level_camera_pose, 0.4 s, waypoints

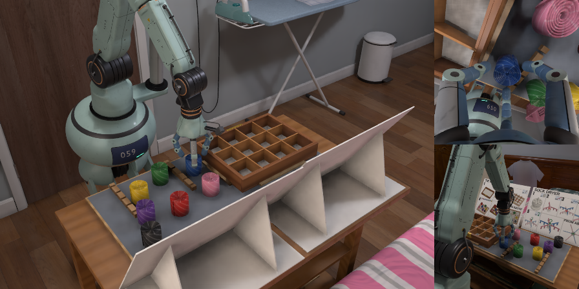R -83 797 1104, 0 100 0, -80 0 -59, 62, tips 0 -39 147, 34 19 147, -34 19 147. Base. Camera 869, -1 56 83, 100 1 0
R479699526500600500420500441062t500500500i500500500m500500500 B500500500

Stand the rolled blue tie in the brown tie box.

R479700526500600500420500441046t500509500i492496499m508497499
